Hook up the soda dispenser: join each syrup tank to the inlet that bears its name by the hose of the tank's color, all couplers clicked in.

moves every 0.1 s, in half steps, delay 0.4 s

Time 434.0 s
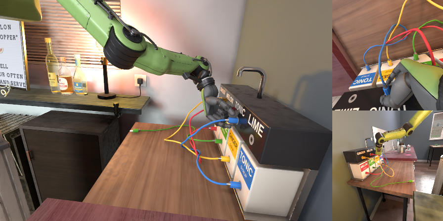C520 R549552374555518418499598521019t515524624i515571625m507543571r490540563e469502368

R470426511499514485500
R470460501512524474500
R478494498523530465500
R484514498529532463500
R485520501531534464500
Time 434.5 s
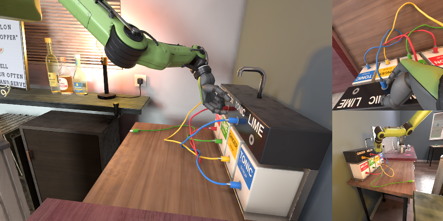C520 R544539380552516416504598521019t515523624i515571625m507543574r490540566e470501367

R485522506532534466500
R484520508533534468500
R480520510532536471500
R475514514527538477500
R470506518521536483500
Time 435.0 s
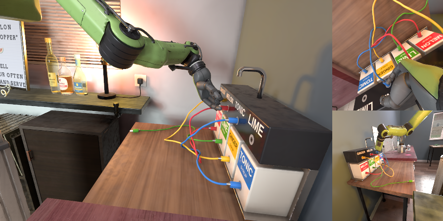C520 R539541380535523409538586536019t515523624i515571625m507543574r490540566e469501362

R467496519514532492500
R463490521507528502500
R470486516502520506500
hold
hold
